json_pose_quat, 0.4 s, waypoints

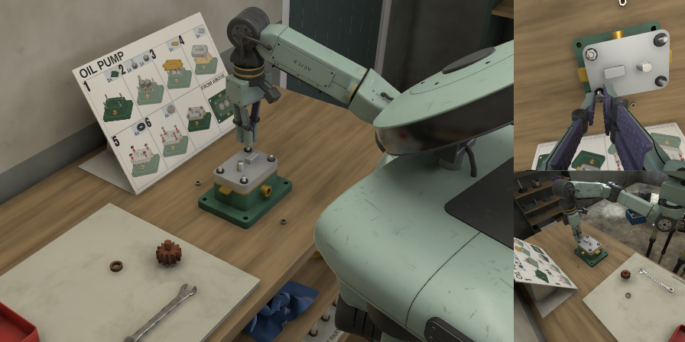R 725 -172 127, 0 0 -100, -2 100 0, 11. Base. Camera -154 598 848, 61 -55 -57, -67 -75 1
{"arm": {"position": [0.725, -0.172, 0.127], "rotation": [0.001, 0.012, -1.000, -0.001], "gripper": 0.011}, "base": [0.000, 0.000, 0.000]}

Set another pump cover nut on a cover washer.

{"arm": {"position": [0.725, -0.172, 0.122], "rotation": [0.001, 0.010, -1.000, 0.000], "gripper": 0.000}}
